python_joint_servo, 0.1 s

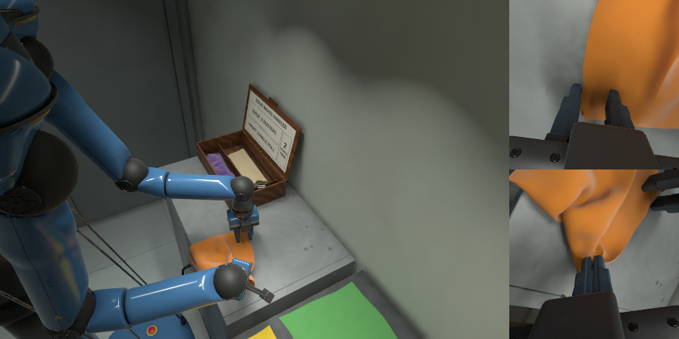R joints 16 -18 112 30 -80 -150, 397 -191 50, 37 41 -84, 62 56 55, 2. L joints -32 20 69 0 -89 -74, 481 -37 13, 0 0 -100, -96 27 0, 32. Torso joints 844. Base. Camera 178 -635 880, 38 66 -65, 87 -50 0
right.servo_j([0.277, -0.307, 1.947, 0.527, -1.389, -2.626])
right.gripper.move(0.002)
left.servo_j([-0.562, 0.343, 1.210, 0.000, -1.550, -1.286])
left.gripper.move(0.032)
torso.move(0.844)
base.move(0.000, 0.000, 0.000)

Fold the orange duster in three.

right.servo_j([0.276, -0.304, 1.945, 0.526, -1.391, -2.624])
right.gripper.move(0.000)
left.servo_j([-0.564, 0.333, 1.209, 0.002, -1.541, -1.283])
left.gripper.move(0.022)
